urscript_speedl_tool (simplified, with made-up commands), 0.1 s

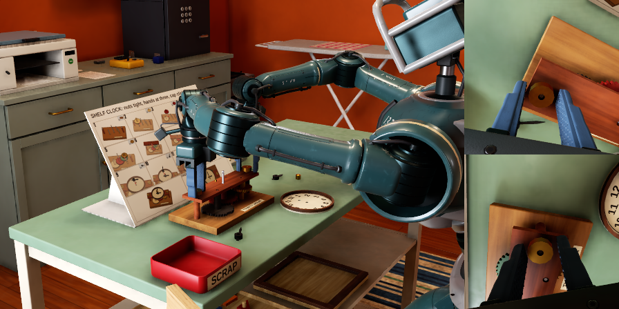R 38 511 1507, 0 100 0, 98 0 -21, 34. L -86 509 1338, 0 100 0, 40 0 92, 34. Base. Camera 604, 0 30 95, 100 0 0

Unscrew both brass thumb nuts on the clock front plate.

right: speedl(in_tool([0.000, 0.000, 0.000, 0.00, -0.01, 2.06]), a=5)
right: rq_move(177)
left: speedl(in_tool([0.000, 0.000, 0.000, 0.01, 0.02, 2.06]), a=5)
left: rq_move(177)
set_base([0.000, 0.000, 0.00])
